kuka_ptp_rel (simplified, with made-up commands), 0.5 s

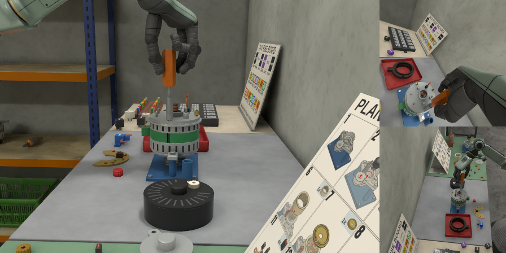R joints 34 14 107 22 -90 -34, 572 -219 256, 0 0 -100, 99 10 0, 34, tips 19 30 149, 31 82 149, 8 83 150, -13 48 79. Torso joints 817. Base. Camera 237 -950 323, 45 86 -25, 89 -46 2

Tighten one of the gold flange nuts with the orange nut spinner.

PTP_REL {A1 2.97, A2 9.69, A3 -14.82, A4 14.16, A5 -14.35, A6 -32.88}
GRIP(17.6)
SET_thumb({thumb_x -0.1, thumb_y 7.6, thumb_z 0.0})
SET_index({index_x 0.0, index_y -6.6, index_z 0.0})
SET_middle({middle_x 0.0, middle_y -7.7, middle_z 0.0})
